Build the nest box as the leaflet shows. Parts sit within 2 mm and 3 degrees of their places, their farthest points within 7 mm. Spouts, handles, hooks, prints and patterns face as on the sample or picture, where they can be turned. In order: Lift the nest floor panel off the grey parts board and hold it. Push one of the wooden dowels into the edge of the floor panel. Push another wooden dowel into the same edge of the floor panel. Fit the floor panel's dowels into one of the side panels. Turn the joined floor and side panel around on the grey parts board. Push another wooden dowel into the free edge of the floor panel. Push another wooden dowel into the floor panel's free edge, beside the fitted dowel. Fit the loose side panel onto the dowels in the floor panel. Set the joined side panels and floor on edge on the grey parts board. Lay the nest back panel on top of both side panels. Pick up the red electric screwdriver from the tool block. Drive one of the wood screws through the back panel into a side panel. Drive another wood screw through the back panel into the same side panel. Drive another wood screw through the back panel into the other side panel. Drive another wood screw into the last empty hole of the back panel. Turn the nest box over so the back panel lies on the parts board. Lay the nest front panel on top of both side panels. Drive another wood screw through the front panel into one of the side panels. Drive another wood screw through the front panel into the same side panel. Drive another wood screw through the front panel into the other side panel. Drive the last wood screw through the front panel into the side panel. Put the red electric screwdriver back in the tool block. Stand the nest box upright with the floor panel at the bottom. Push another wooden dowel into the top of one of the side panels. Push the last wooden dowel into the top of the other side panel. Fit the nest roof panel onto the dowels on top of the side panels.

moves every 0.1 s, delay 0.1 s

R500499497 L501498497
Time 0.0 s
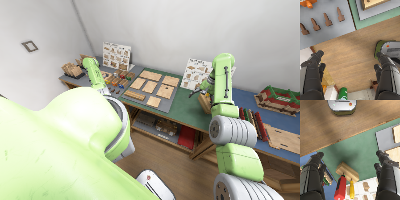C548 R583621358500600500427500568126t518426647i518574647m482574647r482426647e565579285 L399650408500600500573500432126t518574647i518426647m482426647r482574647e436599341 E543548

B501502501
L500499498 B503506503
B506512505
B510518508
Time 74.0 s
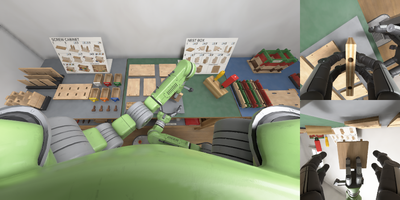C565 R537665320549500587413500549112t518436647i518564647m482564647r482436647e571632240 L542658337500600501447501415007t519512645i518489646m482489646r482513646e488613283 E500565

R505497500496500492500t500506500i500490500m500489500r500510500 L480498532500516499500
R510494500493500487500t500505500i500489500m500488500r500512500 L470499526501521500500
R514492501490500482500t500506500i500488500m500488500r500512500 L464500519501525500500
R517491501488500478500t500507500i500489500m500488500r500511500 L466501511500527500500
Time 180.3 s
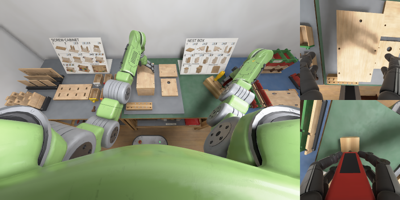C565 R647661359500600500411500455035t518476646i518526646m482526646r482475646e595602301 L482651381502600504600498506126t519589637i518411637m482411637r482589637e463597303 E500565

R498472498 L452491489498495501500
R498471498500499500500 L452491489498495501500
R493473497 L453492487498495501500
R485476495500498500500 L453493486499495501500
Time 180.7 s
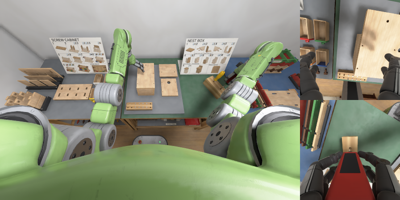C565 R647650360500600500411500455035t518476646i518526646m482526646r482475646e596598301 L462647377501600501599499514126t519589637i518411637m482411637r482589637e455596300 E500565

R474483492500495500500t500540478 L453495485499495500500
R465488490500494500500 L453495484500496500500
R457494489499493501500 L452495483500496500500
R453497488499492501500 L454495483499496501500
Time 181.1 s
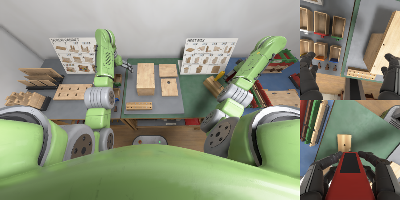C565 R637643357501600500414501449035t519476646i518526646m482526646r482475646e590601298 L442645371501600501598499521126t519589637i518411637m482411637r482589637e447596294 E500565

R452499487499491500500 L460496486499497501500
R452500487499492500500 L467497488500497500500
R452500487499492501500 L476497491
R452499487499492501500 L486498494500499501500
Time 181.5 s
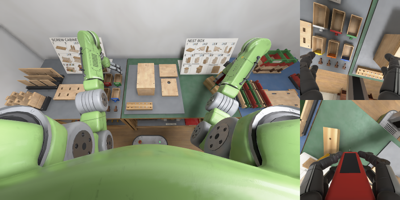C565 R617643352501600500420501439035t519476646i518526646m482526646r482475646e577606291 L425643365501600500596499526126t519589637i518411637m482411637r482589637e441595291 E500565

R453499487499491501500 L494499497
R453500488499491501500
R453500488499492501500
R452500488500492501500
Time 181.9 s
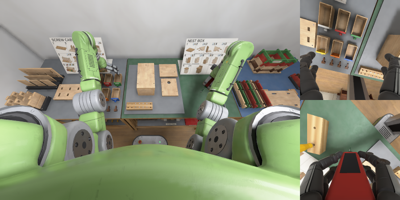C565 R597643347501600500429501430035t519476646i518526646m482526646r482475646e566608282 L421643364500600500596500527126t519589637i518411637m482411637r482589637e440595290 E500565

R452500489499491500500
R451499491499491500500
R450499495499491501500
R450500499499491501500
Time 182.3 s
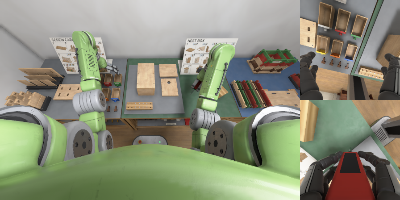C565 R577643343502600500438501421035t519476646i518526646m482526646r482475646e557608274 L421643364500600500596500527126t519589637i518411637m482411637r482589637e440595290 E500565

R450500501500491501500
R449500501500491501500
R448499499500492501500
R448499495500492501500
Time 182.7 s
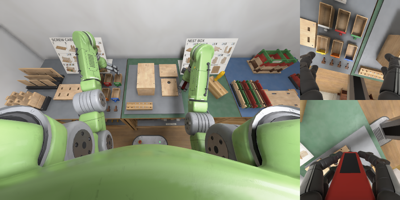C565 R555643344501600500449500414035t519476646i518526646m482526646r482475646e551608272 L421643364500600500596500527126t519589637i518411637m482411637r482589637e440595290 E500565

R449499492500492501500
R449499489500492501500
R449499486500491501500
R450499483500491500500
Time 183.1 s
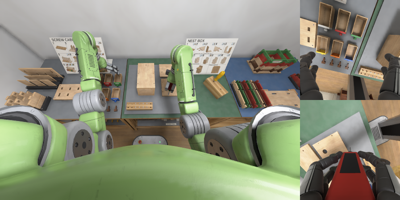C565 R532643341501600500460500408035t519476646i518526646m482526646r482475646e545608270 L421643364500600500596500527126t519589637i518411637m482411637r482589637e440595290 E500565

R452499480500492500500
R454499477499492501500
R457499475499492501500
R460500474500492501500
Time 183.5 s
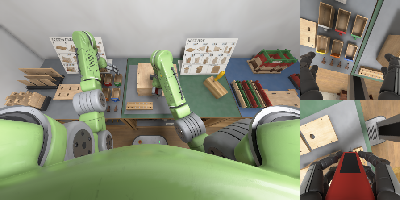C565 R511643333502600500472500404035t519476646i518526646m482526646r482475646e540608267 L421643364500600500596500527126t519589637i518411637m482411637r482589637e440595290 E500565

R466503476500493501500
R474507480500494501500
R484509487
R492510493500498501500
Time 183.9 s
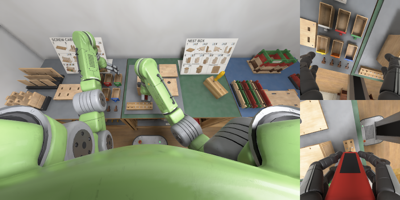C565 R496645323502600500483500401035t519476646i518526646m482526646r482475646e537610265 L422643365500600500596500527126t519589637i518411637m482411637r482589637e440595291 E500565

R497508497
R499504498
R500501498
Rt499539479r500551465
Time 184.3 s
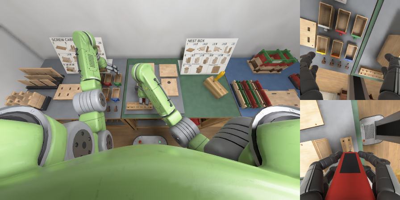C565 R493649321501600500484500401035t519476646i518526646m482526646r482475646e537613264 L421643364500600500596500527126t519589637i518411637m482411637r482589637e440595291 E500565

hold
hold
hold
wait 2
R503499500 L502499499
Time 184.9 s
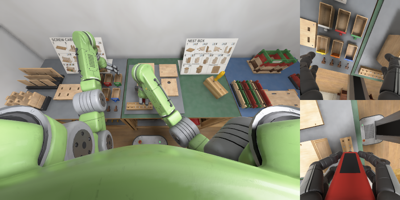C565 R493649321501600500484500401035t518476646i518526646m482526646r482475646e537614264 L421643364500600500596500527126t519589637i518411637m482411637r482589637e440595291 E500565

R504500500
hold
hold
hold
R501500499
